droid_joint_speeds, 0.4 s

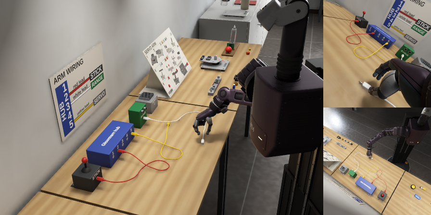R joints -46 24 57 92 82 -58 -39, 144 -505 54, 6 20 -98, 95 -31 0, 25, tips 13 20 104, 20 58 106, 6 58 105, -8 34 55, -18 33 50. Torso joints 770. Base. Camera 522 863 1003, -12 -86 -50, -99 16 -4

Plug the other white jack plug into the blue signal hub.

[0.14, -0.04, -0.11, -0.22, -0.01, 0.10, -0.19, 0.69, 0.000, 0.000, 0.000, 0.000, 0.000, 0.000, 0.000, 0.000, 0.000, 0.000, 0.000, 0.000, 0.000, 0.000, 0.000, 0.000, 0.000, 0.000, 0.000]
